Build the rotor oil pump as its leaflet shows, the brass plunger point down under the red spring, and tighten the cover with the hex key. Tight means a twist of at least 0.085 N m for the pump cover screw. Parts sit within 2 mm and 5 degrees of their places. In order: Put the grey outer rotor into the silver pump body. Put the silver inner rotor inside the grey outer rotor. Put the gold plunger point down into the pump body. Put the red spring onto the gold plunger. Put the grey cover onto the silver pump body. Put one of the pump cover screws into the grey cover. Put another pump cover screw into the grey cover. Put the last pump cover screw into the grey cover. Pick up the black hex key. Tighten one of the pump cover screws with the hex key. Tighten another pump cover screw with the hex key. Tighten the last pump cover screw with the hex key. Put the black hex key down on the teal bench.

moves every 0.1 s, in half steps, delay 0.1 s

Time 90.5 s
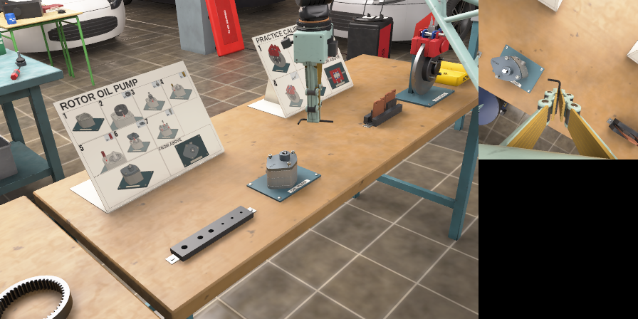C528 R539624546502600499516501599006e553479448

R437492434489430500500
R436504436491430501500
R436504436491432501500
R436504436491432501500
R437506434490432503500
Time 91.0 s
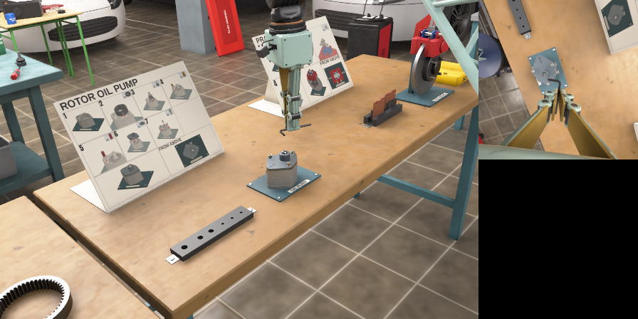C528 R523625530504600495458506590006e541471441

R439502435490432503500
R438504437492432504500
R436506436490432503500
R437504434490432503500
R437504434490432505500
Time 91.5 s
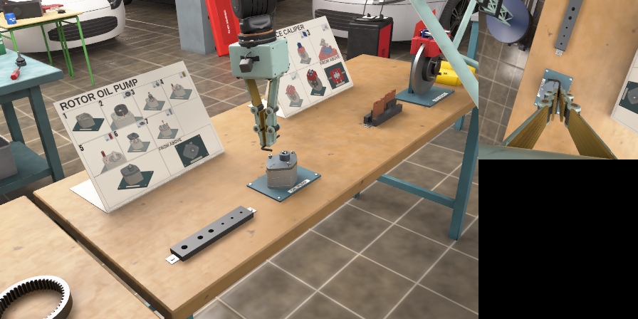C528 R506626512507599492411510544006e529465433

R438504437490432505500
R437506439490432505500
R436510436490432505500
R436524436490434505500
R436542436490434505500
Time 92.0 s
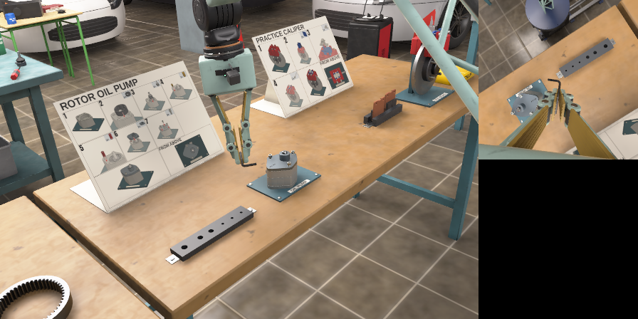C528 R486630492510599490404507473006e517463426

R440564437490434505500
R443576441489440507500
R453580453492452505500
R466570466494464504500
R482550480496480505500
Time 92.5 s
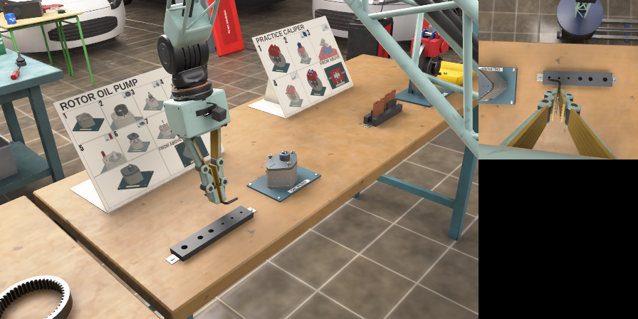C528 R474648480514598487426502433006e502474427

R492530493499492504500
R499512497
R501504498501500503500
hold
hold
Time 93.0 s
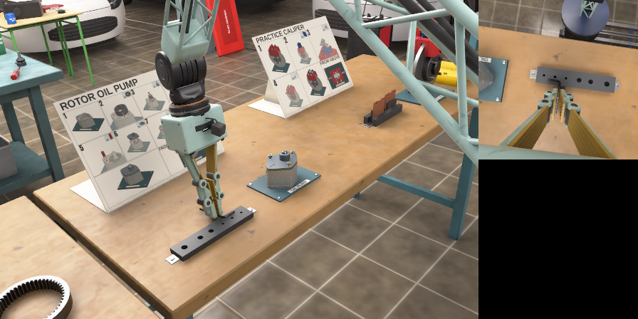C528 R473653479512599488428500430006e501476428

R499500502500500500510
R499500502500500500504
R500500500
R501502498
R501506498
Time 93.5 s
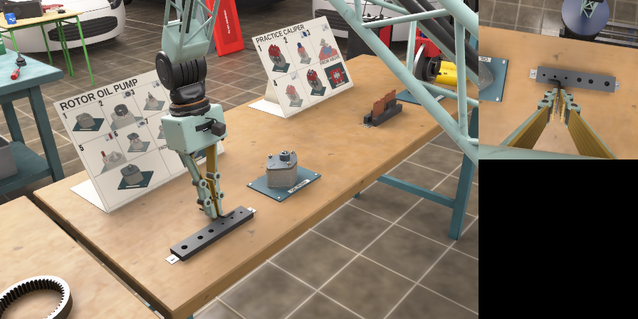C528 R473653479512599488428500430006e501476428

R502510501
R502508501
hold
R501502498500500500490
hold
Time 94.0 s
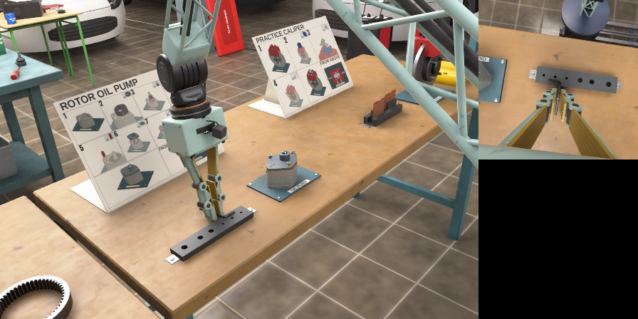C528 R474654479512598487428500430005e501477428

R500500500
hold
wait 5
R501484498498498499500
R500468496498494499500
R498454489492484497500
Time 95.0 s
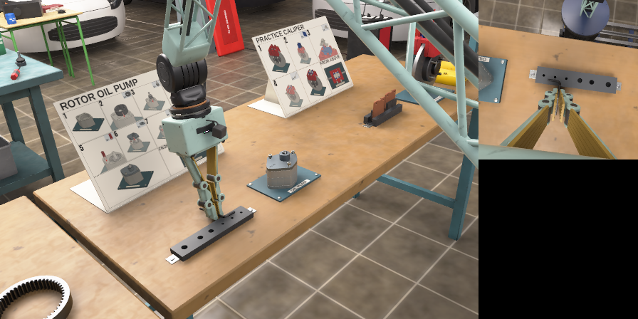C528 R474652478512598487429499429004e501475427

R498452478486472497500
R498470465476456495500
R501490456470442495500
R502504454465436496500
R507504452460436498500
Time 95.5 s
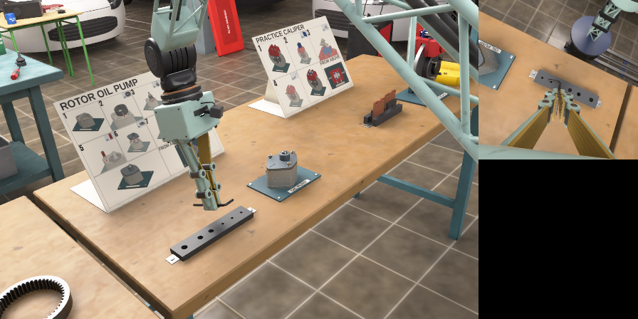C528 R474644470521595477462486409004e497476425

R508502454457436501500
R511498457456438503500
R513494460456440505500
R515494465453442506500
R517498472453446506500
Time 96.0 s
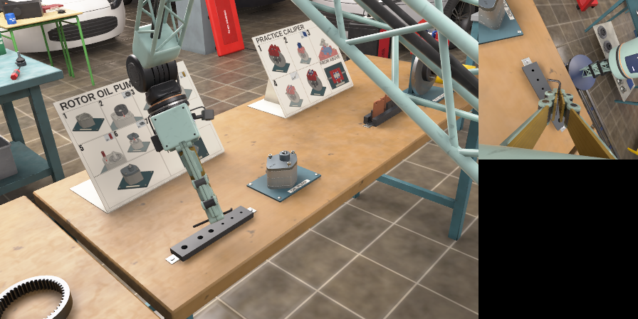C528 R477643458537584460519451415004e490486428

R515504478455450507500
R513522483464462506500
R509538488473474505500
R505538493484486503500
R501528498
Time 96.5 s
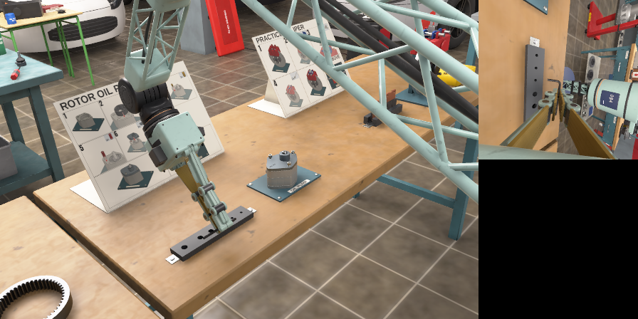C528 R480648453549571449549430448004e485501432

R497512503504498506500
R494500504511498510500
R494492504520500520500
R495490507530500528500
R495486507534500534500
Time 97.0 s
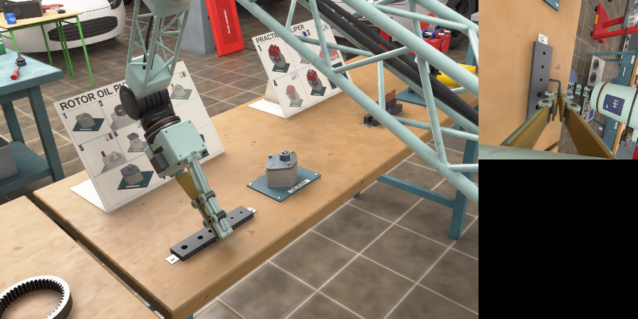C528 R479650454543579457555439443004e488489428

R493486506536502535500
R493488506534502534500
R493490508534500534500
R493492508533498533500
R495492507529500530500
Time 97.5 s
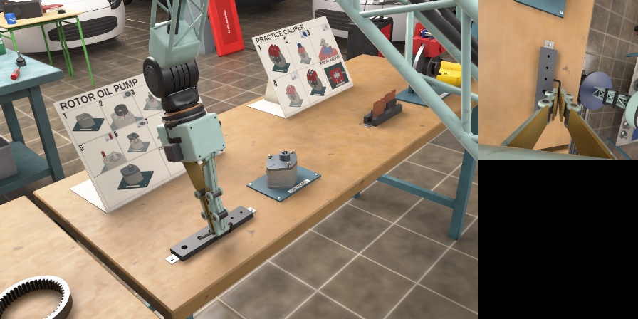C528 R477648456515598485568479430004e500463416

R496496505521500523500
R499498502513500516500
R500500500506500507500
R499498502
hold
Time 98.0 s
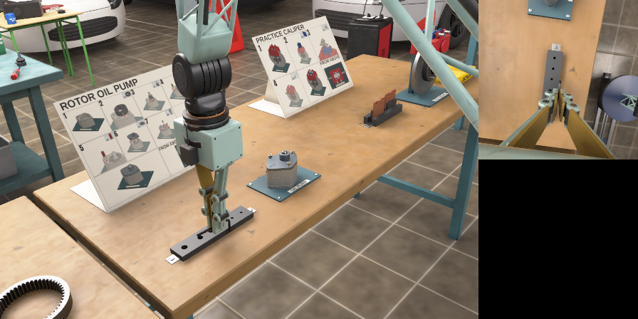C528 R477647456499600501570501428003e505456413

hold
R500486504
R500474513503500499500
R496470535505498493500
R491480559507498486500
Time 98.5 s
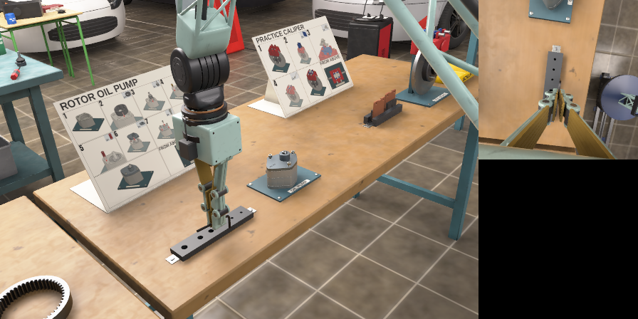C528 R477643459501600501570500428003e506454412

R488504585514500480500
R484528603521500478500
R482544602525500477500
R485544588528500481500
R490536562526500486500
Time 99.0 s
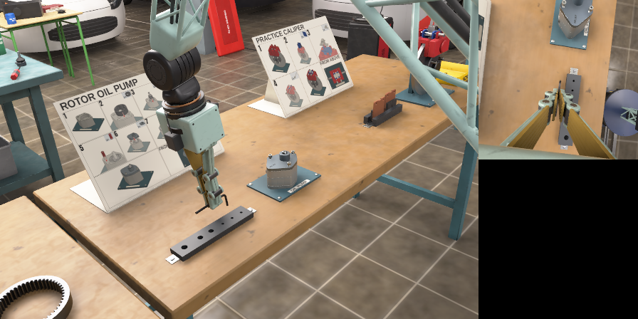C528 R473649484520597513569496428003e495470419

R494526538520500492500
R496512518514498497500
R498508506
hold
hold
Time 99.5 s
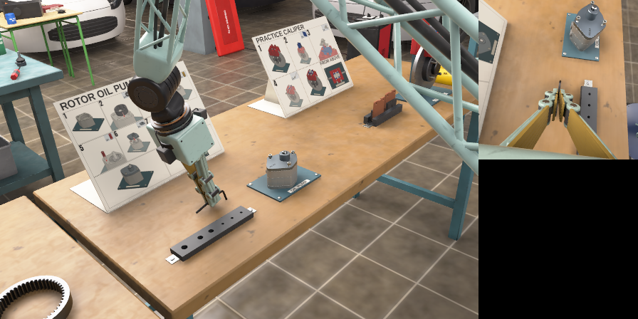C528 R472652490524594523569500428003e491473419

R501506498497500501510
R501506498497500501503
R508504503
R517496513
R521490518
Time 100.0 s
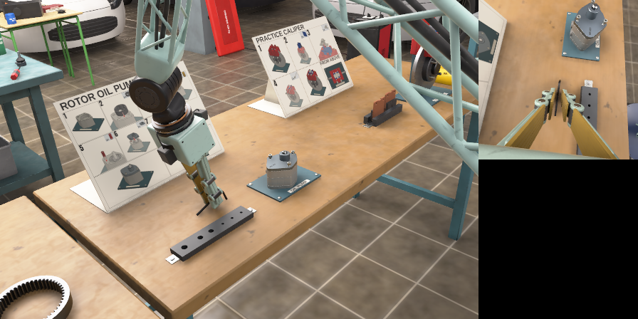C528 R473652490523595522569500428016e492473420

R522490521
R517492517
hold
hold
hold
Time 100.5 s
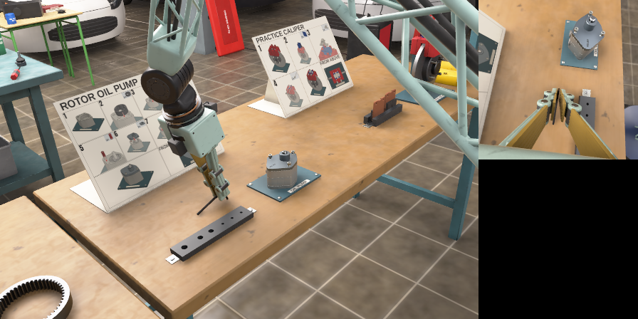C528 R477650494523595522569500428008e495472421

R500500500501500498492
hold
hold
hold
hold
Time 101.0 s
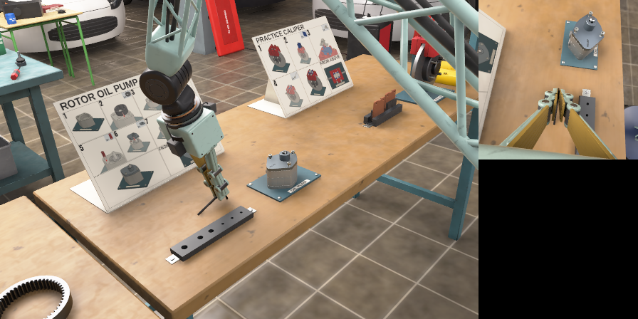C528 R477650494523595522569500428004e495473421

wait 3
R506482507501510503500
R515464516500520504500
R531452531498538510500
R545454544497554514500
R558450556496566518500
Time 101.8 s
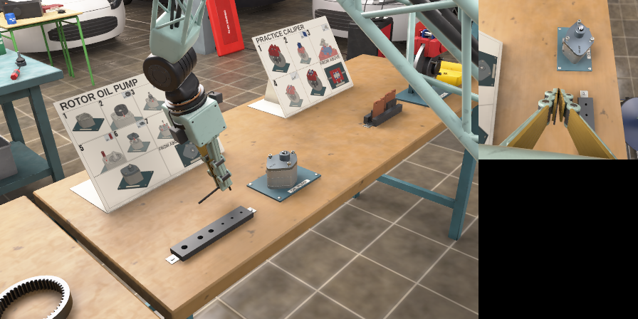C528 R482642499523596518552504415004e503468423

R566442563496574522500
R572438565495576524500
R573442563495572526500
R565462554495562524500
R553484541497548520500
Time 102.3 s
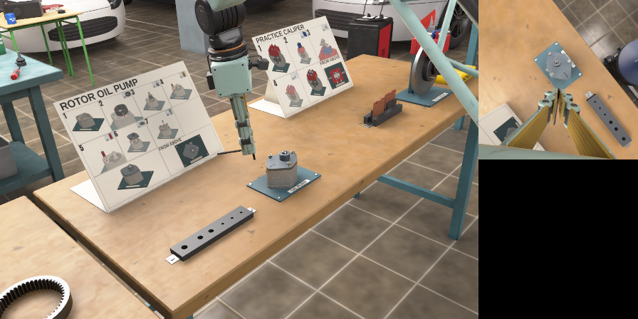C528 R500627516509600502485503401004e527465432

R535504526500530513500
R519512513500516506500
R507510505
hold
hold
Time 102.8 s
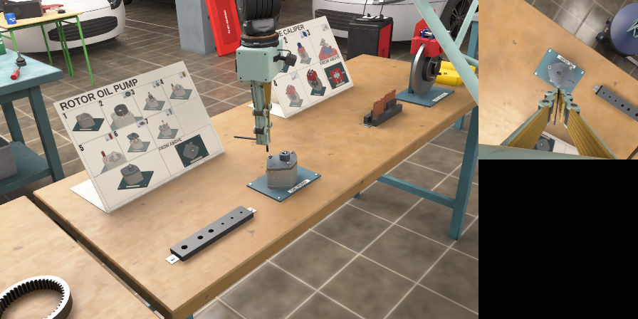C528 R507628521500600499465499406004e533466435

hold
hold
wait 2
R505504498
R510508497499498502500
R510510497
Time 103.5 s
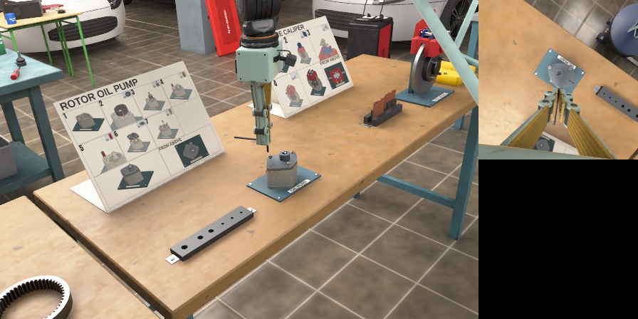C528 R507628520500600500465500406004e534466436

R505508498
R503510499
R502510501
R500508500
hold
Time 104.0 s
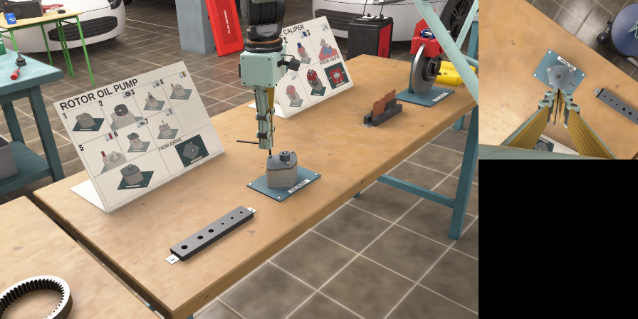C528 R508631520499600499466499406004e534467436

hold
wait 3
R500502500500500500510
R500502500500500500509
hold
hold
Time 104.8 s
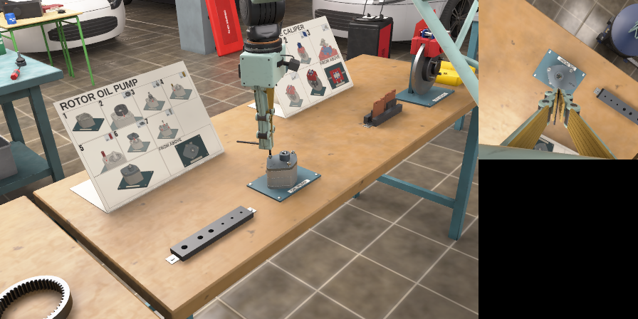C528 R508631520500600499466499406015e534468436

hold
hold
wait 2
R500486500
R494472498
R469478491
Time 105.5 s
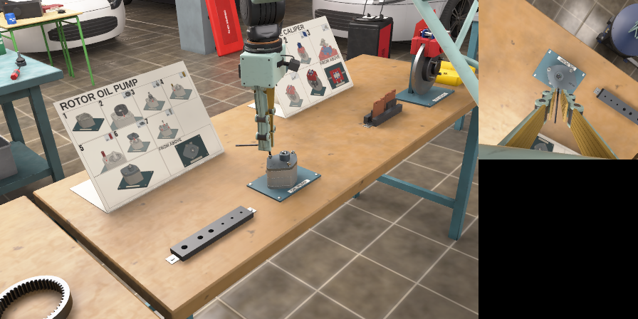C528 R508629520499600499466499406015e534466435

R443496486500500500485
R428514482
R430520483501498498500
R451528488
R479532494
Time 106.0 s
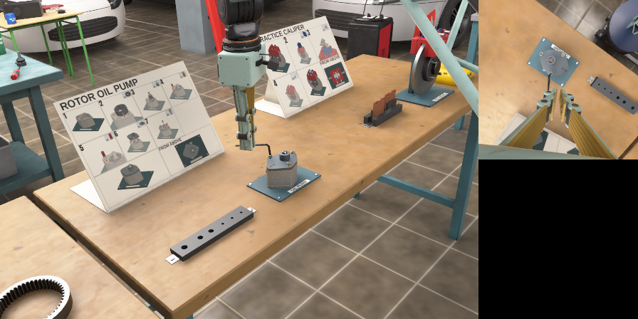C528 R493630516501600500467500406000e524468433

R496520499
hold
hold
hold
R501500532
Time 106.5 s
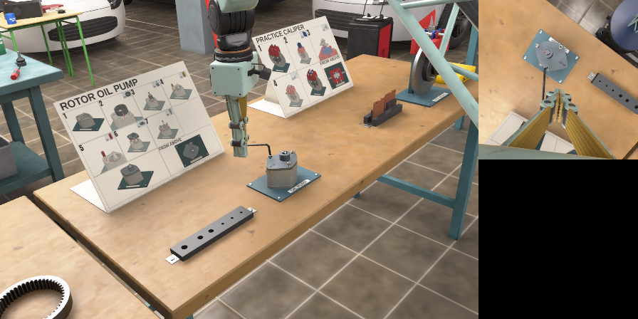C528 R491634516500600500467500406000e523470434

R509500567
R541502596500498500500
R580502600500494500500
R617500569
R635502520504496501500
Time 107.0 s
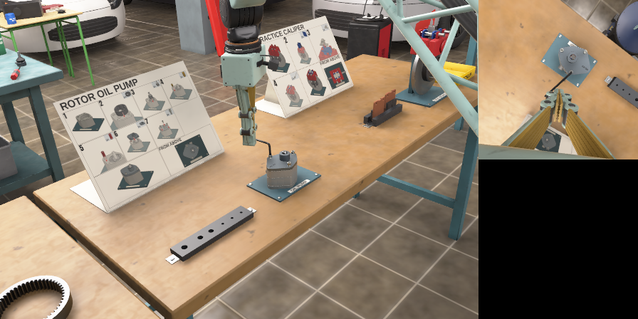C528 R507634536501600498469498405000e534481445

R628496460506494502500
R603498410
R553498374501496498500
R499496363500494496500
R439498377498494495500
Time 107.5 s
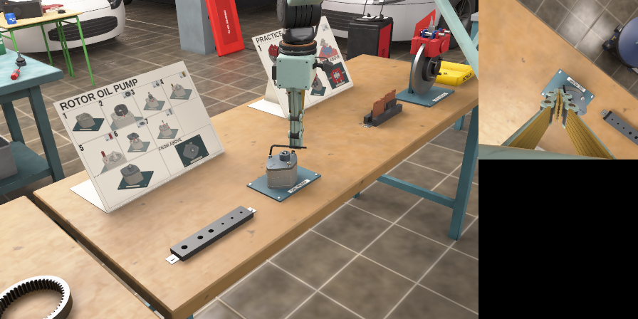C528 R527634513498600502474501404000e545461434

R395498408
R368500464495496496500
R363500518494494498500
R387502576494494500500
R426502615496494500500
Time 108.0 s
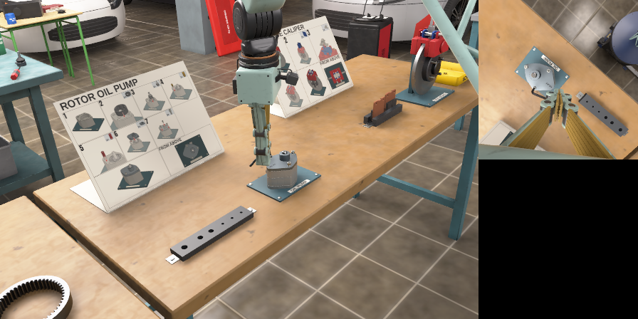C528 R499633506501600501478501403000e525465431

R484504635499494504500
R537504631
R591500600504496506500
R623502558505494504500
R635498498
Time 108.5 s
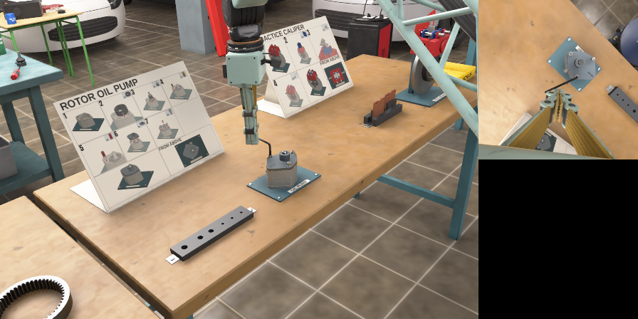C528 R506634536501600498482498402000e535481446

R625498444506496502500
R586496395504494500500
R538496369
R474498367499496497500
R423498384497494497500
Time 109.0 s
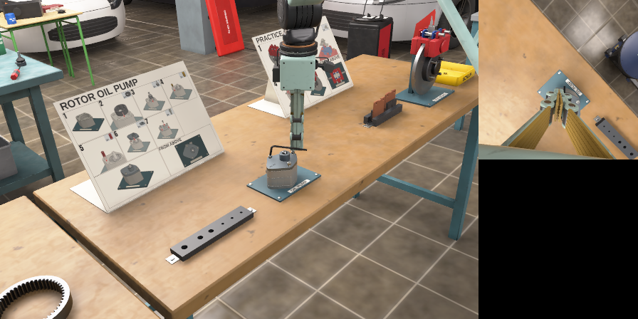C528 R528634514498600502486502401000e545460433

R381500430495494496500
R362500481493494495500
R372502542
R396504592496496500500
R447502626497494503500
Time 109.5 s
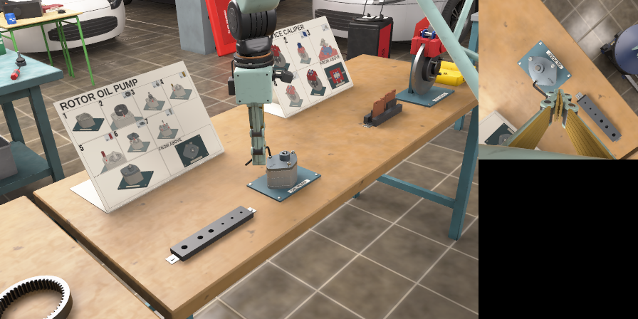C528 R495633511502600500491500400000e524466432

R499502636499494504500
R559504622502496505500
R603504591504496506500
R632500536505496504500
R635498481506494502500
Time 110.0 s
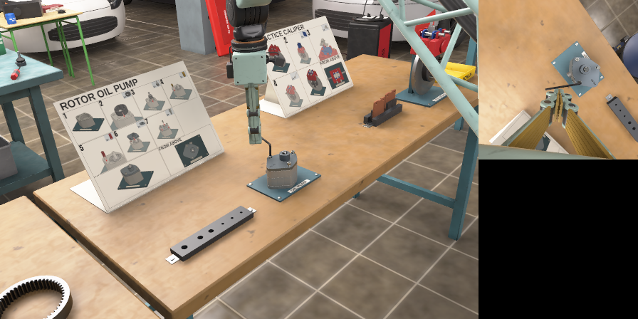C528 R509634537501600498495498400000e537480446

R609496423
R573498384503496499500
R513498366501494498500
R458496370499494497500
R405498399
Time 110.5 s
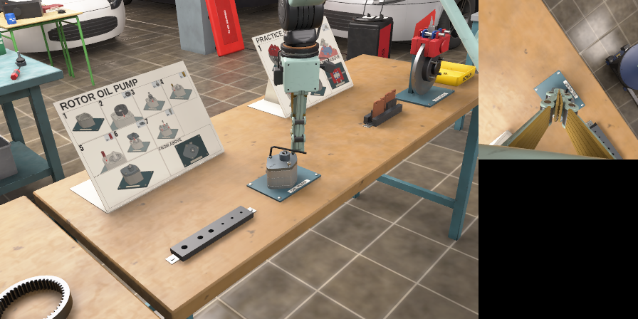C528 R525634508498600502501502400000e544459432

R373500445495496496500
R364502505493494495500
R376502559494494498500
R414504605496494500500
R462502631497496503500
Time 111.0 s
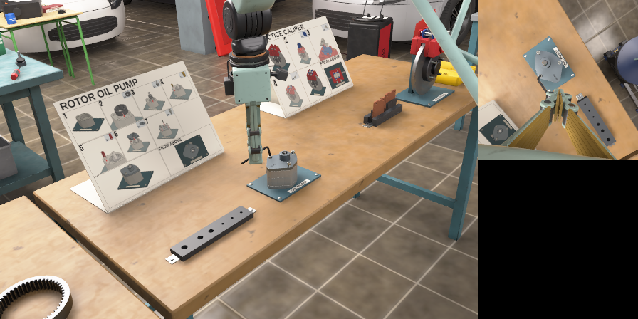C528 R495633510502600501505500400000e524468433

R523502634500496504500
R574504617502494505500
R617502571
R636502518505496504500
R629498456506496502500
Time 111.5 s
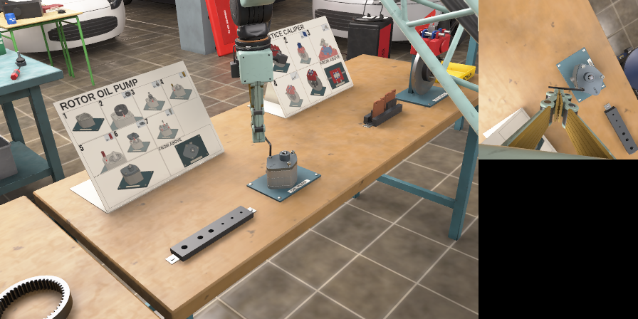C528 R511634537501600497509497400000e538479446

R602496409504496500500
R550498376503494499500
R497496363
R437498381497496497500
R391498413495494496500
